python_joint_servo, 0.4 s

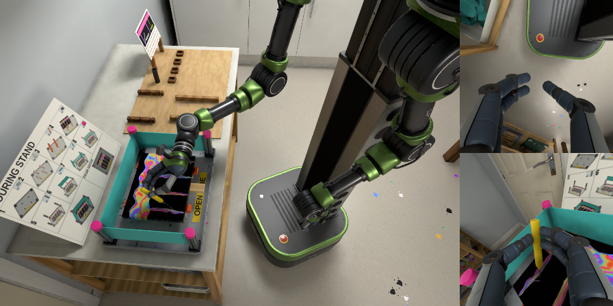R joints -14 5 87 82 -48 31, 654 30 978, 87 38 -32, 30 -92 -26, 7, tips 0 -12 144, 12 12 146, -12 12 146. L joints 1 -31 94 -1 -100 -1, 147 223 672, 5 0 -100, -100 0 -5, 20, tips 0 19 145, 12 -18 146, -12 -18 146. Torso joints 687. Base. Camera 565 503 1748, -20 -54 -82, -93 37 -2
right.servo_j([-0.248, 0.085, 1.519, 1.436, -0.837, 0.537])
right.gripper.move(0.007)
right.move_thumb(0.000, -0.012, 0.144)
right.move_index(0.012, 0.012, 0.146)
right.move_middle(-0.012, 0.012, 0.146)
left.servo_j([0.020, -0.541, 1.640, -0.012, -1.751, -0.018])
left.gripper.move(0.020)
left.move_thumb(0.000, 0.019, 0.145)
left.move_index(0.012, -0.018, 0.146)
left.move_middle(-0.012, -0.018, 0.146)
torso.move(0.687)
base.move(0.000, 0.000, 0.000)

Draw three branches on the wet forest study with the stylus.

right.servo_j([-0.209, 0.089, 1.524, 1.434, -0.878, 0.542])
right.gripper.move(0.000)
right.move_thumb(0.000, 0.015, 0.129)
right.move_index(0.012, -0.016, 0.131)
right.move_middle(-0.012, -0.014, 0.131)
left.move_thumb(0.000, 0.020, 0.146)
left.move_index(0.012, -0.018, 0.147)
left.move_middle(-0.012, -0.018, 0.147)
